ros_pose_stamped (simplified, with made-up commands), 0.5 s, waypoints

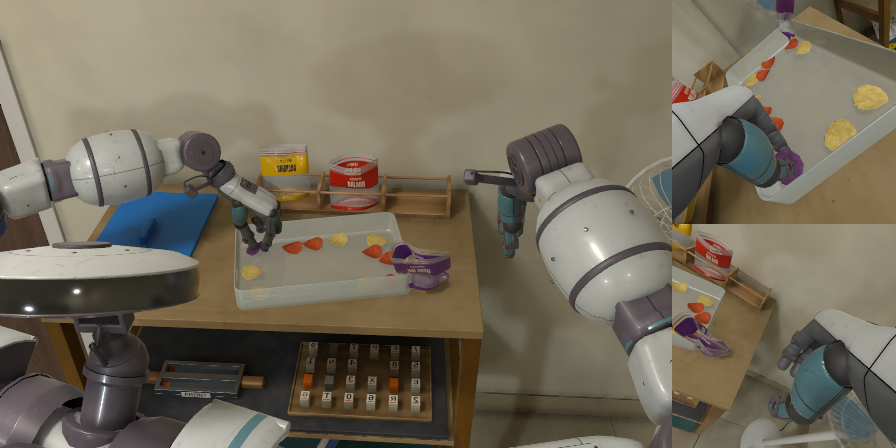R 741 -373 227, 0 0 -100, 98 20 0, 41, tips 22 28 154, 30 89 154, 6 88 154. L 813 176 26, -1 3 -100, -34 94 3, 0, tips 22 -46 154, 25 -70 156, 8 -55 93. Camera -256 -485 947, 75 33 -58, 38 -93 -4
right_pose: {position: {x: 0.7406, y: -0.3726, z: 0.2272}, orientation: {x: -0.631, y: -0.776, z: -0.002, w: 0.000}}
right_gripper: {position: 0.0405}
right_thumb: {thumb_x: 0.0216, thumb_y: 0.0275, thumb_z: 0.1536}
right_index: {index_x: 0.0302, index_y: 0.0887, index_z: 0.1545}
right_middle: {middle_x: 0.0056, middle_y: 0.0883, middle_z: 0.1543}
left_pose: {position: {x: 0.8130, y: 0.1756, z: 0.0262}, orientation: {x: 0.170, y: -0.985, z: -0.016, w: 0.003}}
left_gripper: {position: 0.0000}
left_thumb: {thumb_x: 0.0216, thumb_y: -0.0455, thumb_z: 0.1537}
left_index: {index_x: 0.0245, index_y: -0.0704, index_z: 0.1555}
left_middle: {middle_x: 0.0080, middle_y: -0.0547, middle_z: 0.0932}

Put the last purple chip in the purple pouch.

right_pose: {position: {x: 0.7407, y: -0.3724, z: 0.2272}, orientation: {x: -0.631, y: -0.776, z: -0.002, w: 0.000}}
right_gripper: {position: 0.0402}
right_thumb: {thumb_x: 0.0217, thumb_y: 0.0276, thumb_z: 0.1536}
right_index: {index_x: 0.0298, index_y: 0.0887, index_z: 0.1545}
right_middle: {middle_x: 0.0057, middle_y: 0.0875, middle_z: 0.1540}
left_pose: {position: {x: 0.8123, y: 0.1781, z: 0.0283}, orientation: {x: 0.170, y: -0.985, z: -0.016, w: 0.003}}
left_thumb: {thumb_x: 0.0223, thumb_y: -0.0538, thumb_z: 0.1516}
left_index: {index_x: 0.0254, index_y: -0.0617, index_z: 0.1535}
left_middle: {middle_x: 0.0089, middle_y: -0.0541, middle_z: 0.0882}
